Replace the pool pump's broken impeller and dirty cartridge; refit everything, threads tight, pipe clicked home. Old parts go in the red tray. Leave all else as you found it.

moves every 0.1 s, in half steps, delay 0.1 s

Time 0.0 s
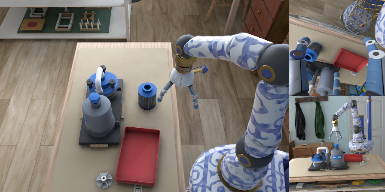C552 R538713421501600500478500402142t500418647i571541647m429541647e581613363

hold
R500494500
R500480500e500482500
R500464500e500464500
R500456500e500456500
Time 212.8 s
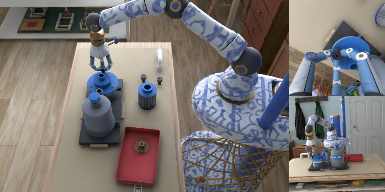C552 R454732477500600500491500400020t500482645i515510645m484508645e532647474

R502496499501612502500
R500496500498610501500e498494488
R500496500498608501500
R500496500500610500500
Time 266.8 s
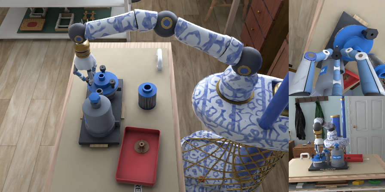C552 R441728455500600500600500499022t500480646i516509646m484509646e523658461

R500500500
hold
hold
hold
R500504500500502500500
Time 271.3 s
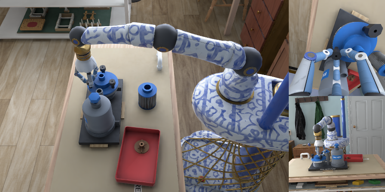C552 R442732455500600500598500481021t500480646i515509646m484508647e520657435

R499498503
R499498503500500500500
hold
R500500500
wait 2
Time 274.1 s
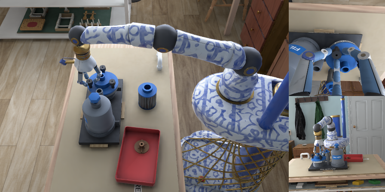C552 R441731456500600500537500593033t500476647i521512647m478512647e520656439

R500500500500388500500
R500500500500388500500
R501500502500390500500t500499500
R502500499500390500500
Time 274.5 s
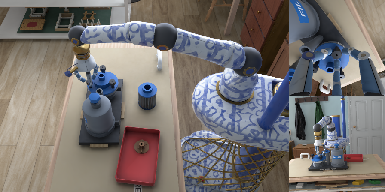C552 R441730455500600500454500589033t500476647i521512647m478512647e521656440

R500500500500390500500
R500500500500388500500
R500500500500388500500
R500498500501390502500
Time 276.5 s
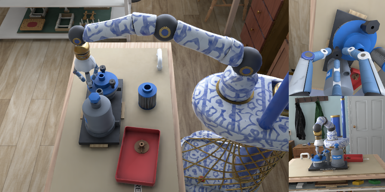C552 R441730455500600500598500481034t500475647i521512647m478512647e522655453

R499500503500476500500e504522539
hold
R502498499500498500500
hold
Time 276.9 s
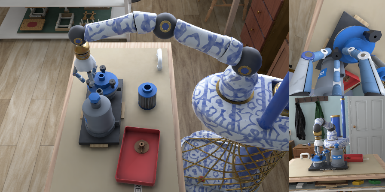C552 R441730455500600500600500499034t500475647i521512647m478512647e522659459

Rt500501500i498499500m501499500
R500502500500502500500t500505500i495497500m505497500
R500504500
R500504500500502500500t500505500i495497500m505497500
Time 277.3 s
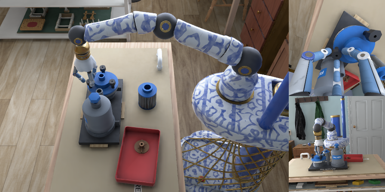C552 R441731455500600500600500499031t500476647i520511647m479512647e522659459

R500500500t500505500i499500500m501500500
R500500500500522500500t500501500i497499499m503499499
R500500500500550500500t500507497i489494495m511494495
R500500500500578500500t500512494i482490490m518489490
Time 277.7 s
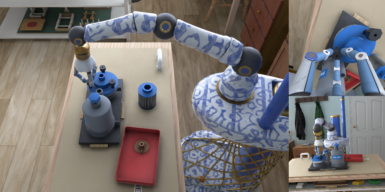C552 R441731455500600500599500486025t500480647i518510647m482511647e522658459

R500500500500598500500t500516492i478488487m522487487
R500500500500608500500
R500498500500610500500m520487488e501496497
R500498500500612500500t500514493i478490488
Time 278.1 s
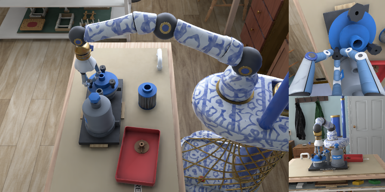C552 R441731455500600500564500423021t500482646i517508646m483511646e522657457

R499498503500612500500
R498498501500610500500
R498498501500612500500
R499498503500610500500
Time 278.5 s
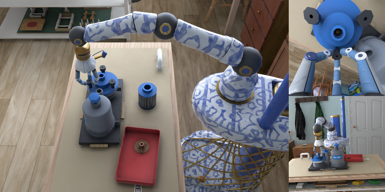C552 R442731455500600500483500401021t500482646i517508647m483510646e522656455

R499498503500610500500
R499498503500610500500
R499498503500612500500i478491487m520486488
R499498504500612500500
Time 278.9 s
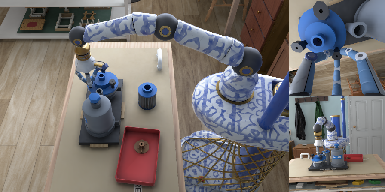C552 R442731455500600500422500438021t500482646i517508647m483510646e522655453

R499498504500610500500
R499498504500610500500
R499498504500612500500
R499498504500610500500
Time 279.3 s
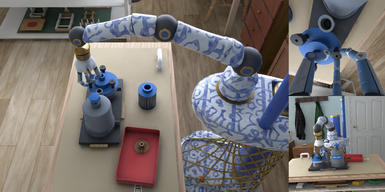C552 R441731455500600500402500518021t500482646i517508646m483510646e522655451

R502498506500610500500
R502498506500612500500i478492488m520487488
R501498504500610500500
R503500503500612500500
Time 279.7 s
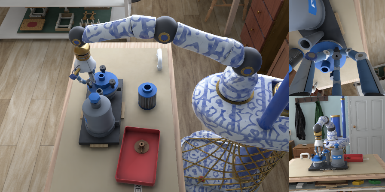C552 R441731455500600500458500591021t500481646i516508646m483509646e521655447

R503500503500612500500
R503498503500610500500
R503498503499610498500
R503500503499610498500
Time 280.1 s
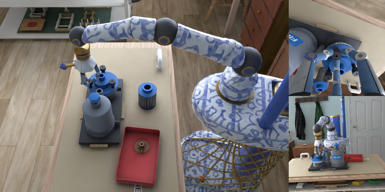C552 R441731455500600500531500595022t500481646i516508646m483509646e521654445

R503500501500612500500
R503500501500610500500
R503500501500610500500
R502498499500586500500
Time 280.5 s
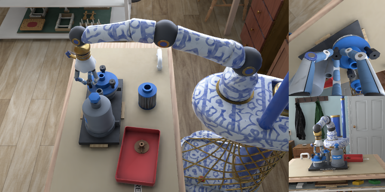C552 R441731456500600500592500540021t500481646i516508646m482509646e521655443

R502500499500558500500
R503502501499542498500e496510482
R503502501499536498500e490526457
R499500498500524500500i480492489m522490488e492526456
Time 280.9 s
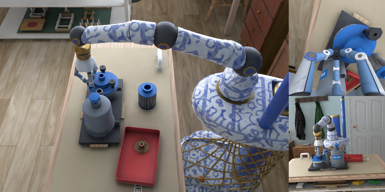C552 R442732456500600500599500489021t500481646i515509646m482508647e521655440

hold
hold
hold
hold
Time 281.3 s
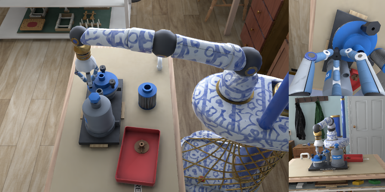C552 R442731456500600500598500479021t500481646i515509646m482509647e520659434

R500500500500498500500t500514493i482492490m520491489
Rt500506497i492496496m509496496
R497500499500498500500t500499500i501500500m500500501
Ri501500500m499500500
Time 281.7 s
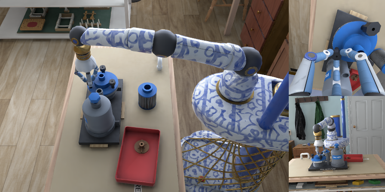C552 R441731456500600500598500480023t500481646i516510646m481510647e520659435

R500496500t500498500i501500500m499500500
R500492500500496500500t500498500i501500499m498500499
R500494500500470500500t500496500i502501500m497501500
R500496500500442500500t500497500i502502499
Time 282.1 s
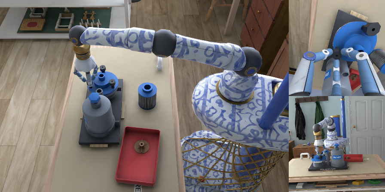C552 R441730456500600500599500485027t500479646i518510647m479510647e520659435

R500498500503416501500
R500500500503396501500i502501500m500501500
R500500500500392500500
R501498502500390500500i502500501m501501500
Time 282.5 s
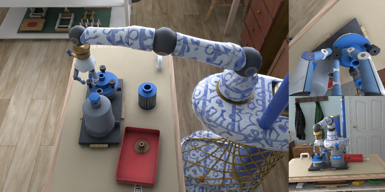C552 R441730455500600500586500550032t500476646i520512646m478511647e520658436

R501498502500390500500t500499500
R502500499500390500500
R500500500501390502500
R500498500501390502500
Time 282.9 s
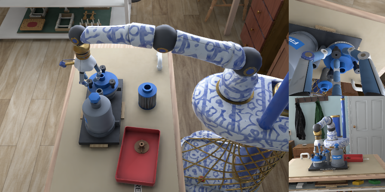C552 R441730456500600500509500600033t500475646i521512647m478512647e520656439

R500498500500390500500e499502504
R500500500500390500500
R500500500500390500500
R500498500501388502500
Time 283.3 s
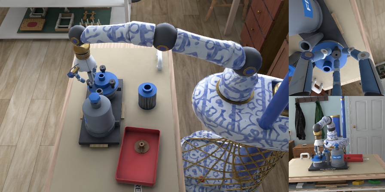C552 R441730456500600500432500573033t500475646i521512647m478512647e521656441

R500500500501388502500
R502500499502390499500
R500500500502390499500
R500498500500390500500
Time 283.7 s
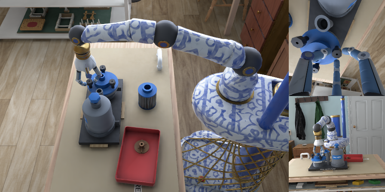C552 R441730456500600500400500508033t500475646i521512647m478512647e521655442

R500500500500388500500
R500500500500390500500
R500500500500390500500
R500498500503390501500
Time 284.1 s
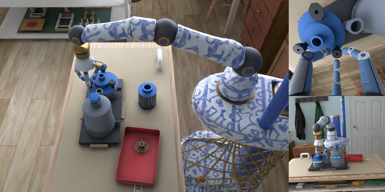C552 R441730456500600500428500430033t500475646i521512647m478512647e521655445

R500498500503388501500
R502500499500390500500
R500500500500390500500
R500500500500390500500
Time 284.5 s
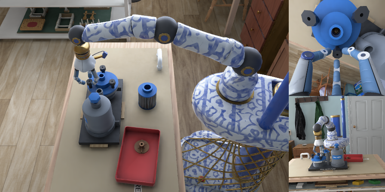C552 R441730455500600500505500400033t500475646i521512647m478512647e521655448

R500498500500388500500
R500498500501390502500
R500500500501390502500
R502500499500396500500
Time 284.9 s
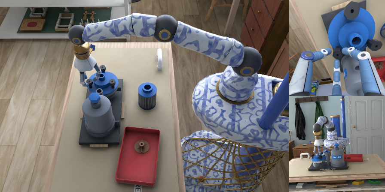C552 R441730455500600500578500438033t500475646i521512647m478512647e522655450

R500500500500422500500
R500500500500450500500
R502502499502462499500e504508526
R502502499502468499500e504522551
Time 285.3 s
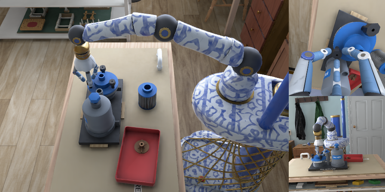C552 R441731455501600500600499491033t500475646i521512647m478512647e522656454

R499496504501480502500
hold
hold
hold
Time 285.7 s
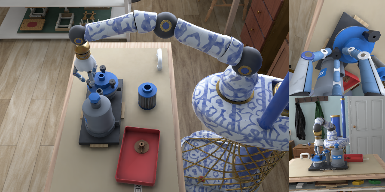C552 R441730456500600500600500500033t500475646i521512647m478512647e522658459

R500504500t500501501i497499500m503499500
R499508498500502500500t500504501i495498500m506497500
hold
R500500500498506501500t500506500i495497500m501499500
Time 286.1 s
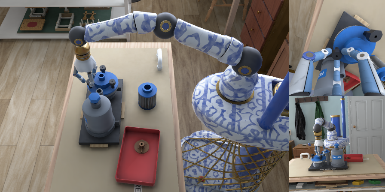C552 R441731455500600500600500499027t500478647i518510647m481511648e522658459

R501498502498530501500t500506500i495497500m500500499e499502504
R501498502500560500500t500502499i498499499m503498498
R500500500500584500500t500513494i484491491m520488490
R499500498500602500500t500521487i474485481m530481480
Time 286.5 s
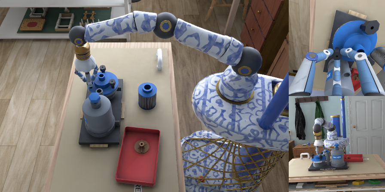C552 R441731455500600500591500459023t500481647i516509647m482511647e522658459

R500498500500610500500t500528482i465481471m537477470
R498498501500612500500t500530480i462481467m538476467
R500496500500610500500t500530480i460482466m538474465
R500496500498612501500
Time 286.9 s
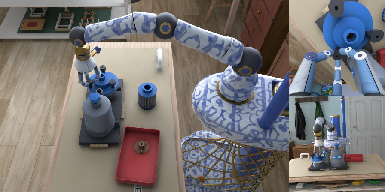C552 R441732455500600500540500408020t500483645i517506646m486513646e522657457

R501496502498612501500i459484465m536472465
R498496501500610500500i458484465
R498496501500610500500
R498496501500612500500
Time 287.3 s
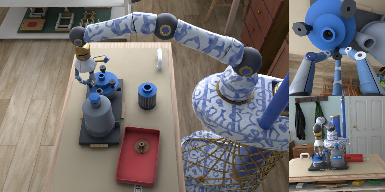C552 R441732455500600500458500409020t500483645i517506646m486512646e522656455

R498496501500612500500i458486465e499500496
R499496503500612500500
R497496503498612501500i457486465m535472465
R497496503500612500500
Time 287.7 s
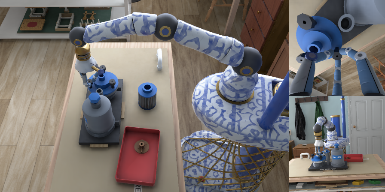C552 R442732455500600500402500482020t500483646i517506646m485511646e522655453

R497496505500612500500
R497496505500612500500
R499496504500610500500i458487465m536472466
R499496504500610500500
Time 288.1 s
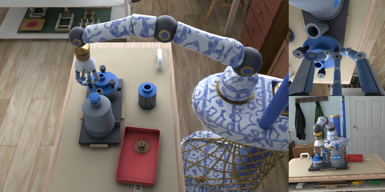C552 R441732455500600500415500553020t500482646i516506646m484510646e521655450

R500496506500612500500
R502496506500612500500
R502496506500612500500
R504496505500610500500
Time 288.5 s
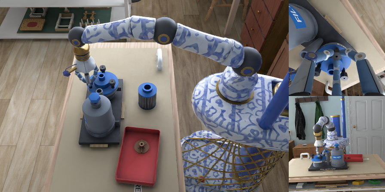C552 R441732455500600500484500599020t500482646i514508646m482509647e521655448

R504498505500610500500i460486467m539475465
R506498504500612500500
R505496503500612500500
R505496503500610500500i462485468m541477465
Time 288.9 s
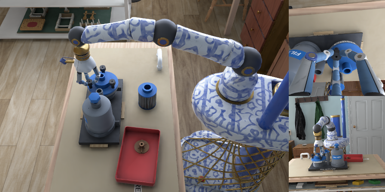C552 R441732456500600500564500577020t500482646i513509646m481508647e521655445

R504498501500610500500
R504498499500606500500
R504496499500578500500i464483468m543479464
R504498499500552500500
